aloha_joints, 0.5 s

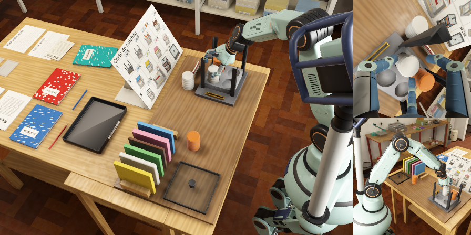R joints 20 21 106 40 27 5, 550 -132 144, 46 10 -88, 51 -84 17, 68, tips 0 -42 147, 36 21 146, -36 21 146. Torso joints 276. Base. Camera -40 807 1257, 40 -44 -80, -79 -61 -6
[0.345, 0.358, 1.842, 0.692, 0.479, 0.084, 0.48, 0.000, -0.042, 0.147, 0.036, 0.021, 0.146, -0.036, 0.021, 0.146, 0.276, 0.000, 0.000, 0.000]

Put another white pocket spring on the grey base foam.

[0.388, 0.389, 1.563, 0.525, 0.852, 0.345, 0.50, 0.000, -0.043, 0.147, 0.038, 0.022, 0.146, -0.037, 0.022, 0.146, 0.276, 0.000, 0.000, 0.000]
